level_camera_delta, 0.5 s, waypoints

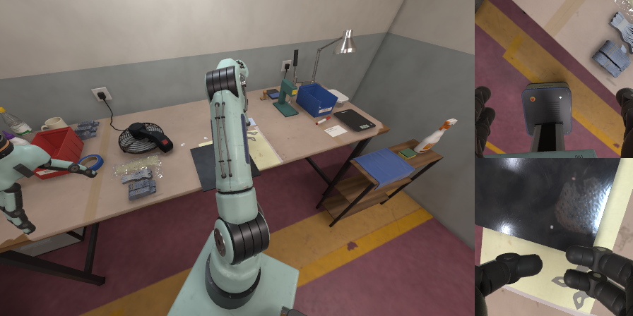R 16 592 754, 6 97 -24, -49 23 84, 25, tips 0 -25 159, 15 23 160, -15 23 160. L -503 438 252, 0 100 0, 41 0 91, 152, tips 0 92 177, 15 -91 178, -15 -91 178. Camera 705, 0 74 67, 100 0 0

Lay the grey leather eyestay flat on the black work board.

R497535557515439513502t500499500i500501500m500501500 L500500500
